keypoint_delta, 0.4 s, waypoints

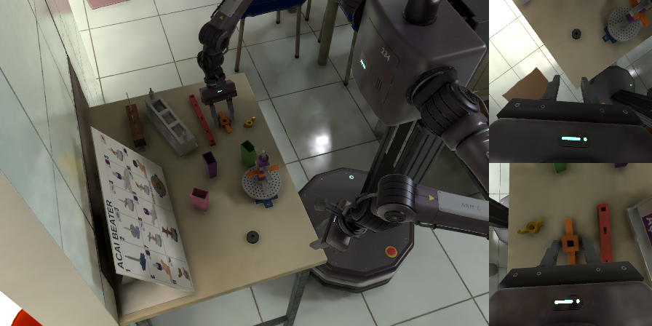R -62 1223 1009, 19 87 -46, -92 0 -38, 45. L 185 1057 505, -39 91 17, 38 0 92, 40. Base. Camera 1240, 0 83 56, 100 0 0

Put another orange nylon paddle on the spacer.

R500498501460499482541499516 B500500500
